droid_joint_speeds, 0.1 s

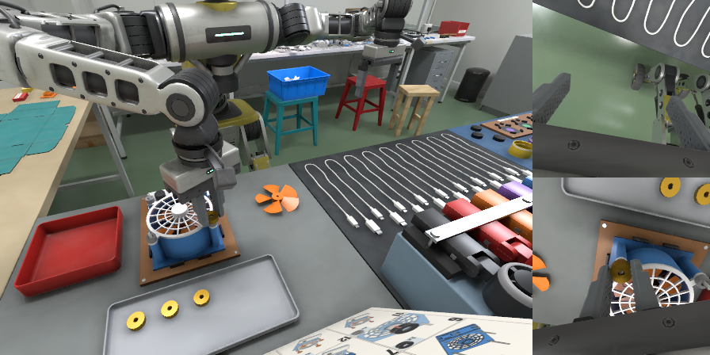R joints 101 43 -108 99 -83 79 -144, 458 -192 898, -1 0 -100, 31 -95 0, 22. L joints 124 100 -107 132 -83 106 -146, 266 381 972, 0 0 -100, 0 -100 0, 110. Torso joints 368. Base. Camera 789 -259 1223, -70 38 -60, 47 88 0

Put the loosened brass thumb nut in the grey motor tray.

[0.02, 0.02, 0.01, 0.00, 0.02, 0.02, -0.02, 1.00, 0.00, -0.01, 0.00, 0.00, 0.00, 0.00, 0.01, 0.00, -0.001, 0.000, 0.000, 0.00]
